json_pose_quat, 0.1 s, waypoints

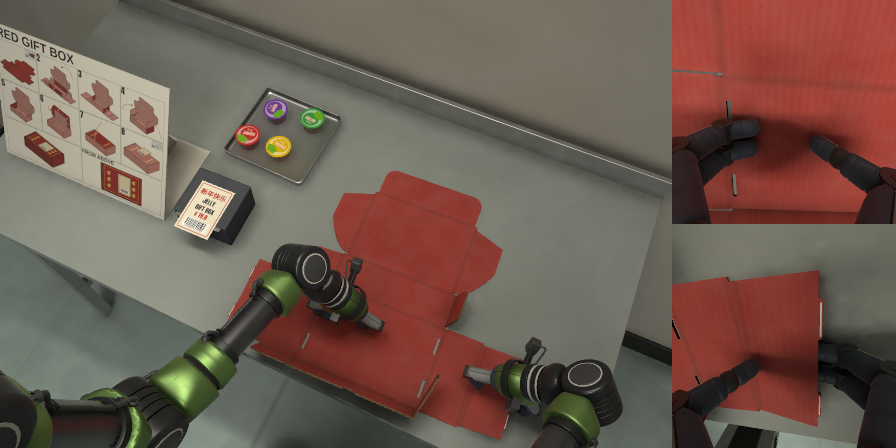R 466 -238 5, 0 17 -99, 3 -99 -17, 48, tips 0 -33 130, 12 32 131, -12 32 131. L 483 65 4, 7 -1 -100, 1 -100 1, 48, tips 0 33 129, 12 -32 130, -12 -32 130. Base. Camera 145 -101 1147, 40 21 -89, 42 -91 -2
{"right": {"position": [0.466, -0.238, 0.005], "rotation": [0.084, -0.996, -0.014, 0.001], "gripper": 0.048, "thumb": [0.000, -0.033, 0.130], "index": [0.012, 0.032, 0.131], "middle": [-0.012, 0.032, 0.131]}, "left": {"position": [0.483, 0.065, 0.004], "rotation": [0.004, 0.999, 0.004, 0.035], "gripper": 0.048, "thumb": [0.000, 0.033, 0.129], "index": [0.012, -0.032, 0.130], "middle": [-0.012, -0.032, 0.130]}, "base": [0.000, 0.000, 0.000]}

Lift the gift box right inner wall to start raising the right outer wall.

{"right": {"position": [0.468, -0.238, 0.017], "rotation": [0.188, -0.982, -0.014, 0.004], "gripper": 0.047, "thumb": [0.000, -0.033, 0.129], "index": [0.012, 0.031, 0.130], "middle": [-0.012, 0.031, 0.130]}, "left": {"position": [0.481, 0.065, -0.005], "rotation": [-0.001, 0.999, 0.003, 0.034], "gripper": 0.045, "thumb": [0.000, 0.030, 0.131], "middle": [-0.012, -0.030, 0.133]}}
